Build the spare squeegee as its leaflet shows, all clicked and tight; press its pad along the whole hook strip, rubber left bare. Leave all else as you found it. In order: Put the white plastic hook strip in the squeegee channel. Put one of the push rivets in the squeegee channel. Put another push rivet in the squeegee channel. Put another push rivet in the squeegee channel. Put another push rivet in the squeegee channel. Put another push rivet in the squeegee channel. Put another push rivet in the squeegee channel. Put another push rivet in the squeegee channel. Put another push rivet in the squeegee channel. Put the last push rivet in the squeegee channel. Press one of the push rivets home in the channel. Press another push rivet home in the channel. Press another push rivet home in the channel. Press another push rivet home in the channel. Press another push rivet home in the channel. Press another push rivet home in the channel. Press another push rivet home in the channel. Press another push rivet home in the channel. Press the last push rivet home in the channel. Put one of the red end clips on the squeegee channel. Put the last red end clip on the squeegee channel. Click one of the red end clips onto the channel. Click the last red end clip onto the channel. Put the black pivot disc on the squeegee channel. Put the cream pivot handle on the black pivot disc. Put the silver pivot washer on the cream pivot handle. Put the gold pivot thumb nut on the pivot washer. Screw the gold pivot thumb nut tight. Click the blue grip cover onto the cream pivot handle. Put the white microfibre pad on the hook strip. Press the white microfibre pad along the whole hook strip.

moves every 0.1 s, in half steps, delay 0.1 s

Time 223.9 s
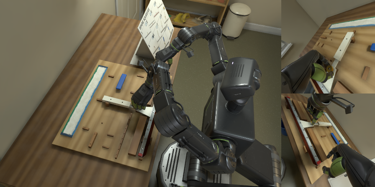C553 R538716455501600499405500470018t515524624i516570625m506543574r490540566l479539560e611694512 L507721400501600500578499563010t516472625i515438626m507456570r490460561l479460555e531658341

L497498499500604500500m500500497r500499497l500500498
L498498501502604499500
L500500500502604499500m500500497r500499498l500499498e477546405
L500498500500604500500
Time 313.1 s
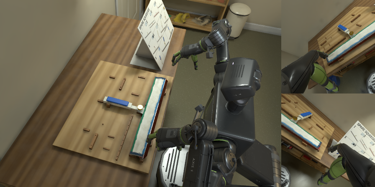C553 R566704453500600499404500527096t515488623i524606624m506606625r490540566l479539559e620686510 L532703342501600499596499472096t515512623i524394624m506394625r490460566l479461560e544688268

hold
hold
hold
hold
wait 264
done
